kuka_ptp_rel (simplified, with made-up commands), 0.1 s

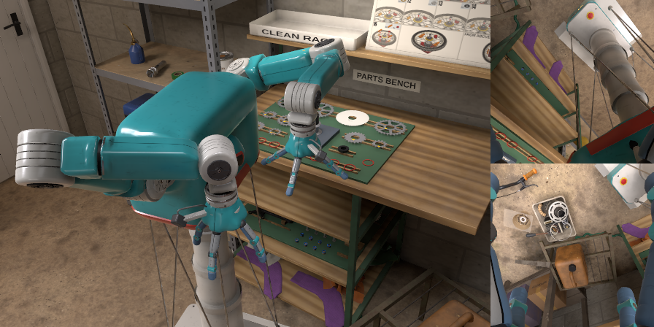R joints 8 130 7 124 -49 79 122, 295 -385 1174, 0 0 -100, 0 100 0, 126, tips 0 -73 123, 72 0 123, 0 72 123, -72 0 123. L joints 111 19 -72 87 -70 92 2, 349 -68 1152, 0 0 -100, 0 -100 0, 126, tips 0 105 99, 104 0 100, 0 -104 100, -104 0 100. Torso joints 497. Base. Camera 644 -977 1824, -37 75 -55, 91 40 -7

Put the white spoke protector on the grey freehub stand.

R: PTP_REL {A1 0.60, A2 -0.21, A3 -0.34, A4 0.23, A5 -0.09, A6 0.18, A7 0.18}
L: PTP_REL {A1 0.08, A2 0.03, A3 0.05, A4 0.22, A5 0.03, A6 -0.02, A7 0.22}
SET_base({forward 27.0, left -0.6, turn_left 0.68})
